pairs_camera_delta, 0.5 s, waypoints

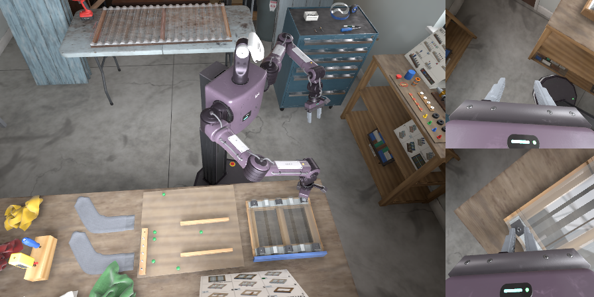R 444 262 1430, 17 63 76, -43 74 -52, 18. L 554 -182 1607, 18 80 58, -87 40 -29, 62. Base. Camera 1404, 2 -58 -82

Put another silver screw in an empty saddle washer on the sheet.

R: position x=-175 y=+27 z=-38 rotation rx=-0.1 ry=+0.1 rz=+0.0 grip=+3 | L: position x=-1 y=+0 z=+0 | base forward=+0 left=+0 turn_left=+0.0
